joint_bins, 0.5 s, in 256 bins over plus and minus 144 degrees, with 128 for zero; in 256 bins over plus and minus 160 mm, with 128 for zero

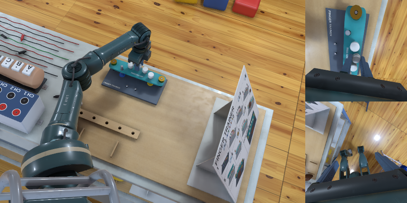R joints 118 37 -88 118 -61 96 -98, 335 -109 328, 0 0 -100, 0 -100 0, 110. L joints 59 71 -55 49 -102 87 -70, 423 660 97, 0 1 -100, 72 69 1, 24. Torso joints 358. Base. Camera 150 -115 1217, 21 45 -87, 95 -31 7

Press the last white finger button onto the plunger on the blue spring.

128 128 128 128 128 128 128 255 129 129 128 129 128 129 128 81 128 128 128 128
